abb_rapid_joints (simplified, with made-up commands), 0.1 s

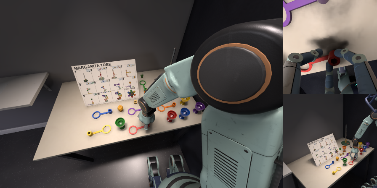R joints -25 17 129 -11 24 163, 309 158 34, 1 1 -100, -62 -79 -1, 29, tips 0 -27 147, 19 10 147, -18 9 148. Torso joints 162. Base. Camera 57 205 665, 62 -4 -79, -6 -100 0
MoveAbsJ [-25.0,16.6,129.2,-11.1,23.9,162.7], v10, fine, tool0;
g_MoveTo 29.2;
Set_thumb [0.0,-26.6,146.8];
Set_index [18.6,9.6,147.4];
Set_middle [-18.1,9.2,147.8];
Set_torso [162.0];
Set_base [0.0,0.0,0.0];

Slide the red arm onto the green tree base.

MoveAbsJ [-24.2,12.4,128.5,-9.0,28.7,157.2], v200, fine, tool0;
g_MoveTo 14.1;
Set_thumb [0.0,-26.9,146.8];
Set_index [3.6,9.3,141.6];
Set_middle [-2.6,7.0,141.8];
